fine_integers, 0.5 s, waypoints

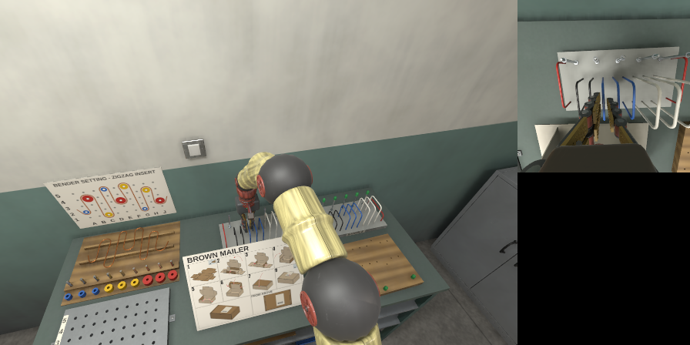R 706 48 988, -1 0 -100, 0 -100 0, 13. Base. Camera 62 171 1897, 72 -19 -67, -25 -97 0
70603,4754,98848,-31390,75,121,1304,0,0,0

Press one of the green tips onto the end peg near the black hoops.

70663,4775,102148,-31391,75,138,2299,5,-8,1
